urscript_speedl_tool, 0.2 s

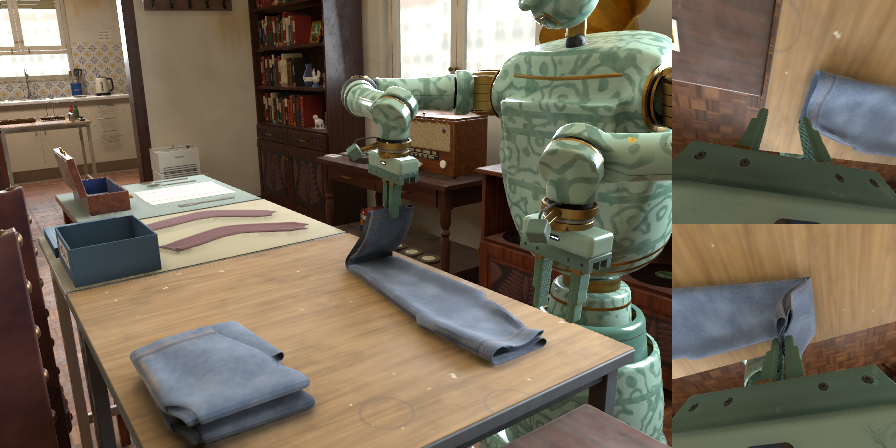R 102 308 1195, -4 100 9, -52 -10 85, 6. L 295 343 768, -3 100 7, -52 -7 85, 44. Base. Camera 443, -1 27 96, 100 4 0

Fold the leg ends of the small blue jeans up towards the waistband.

speedl(in_tool([0.000, 0.000, 0.000, 0.00, 0.00, 0.00]), a=5) # right
rq_move(239) # right
speedl(in_tool([0.000, 0.000, 0.000, 0.00, 0.00, 0.00]), a=5) # left
rq_move(153) # left
set_base([0.000, 0.000, 0.00])
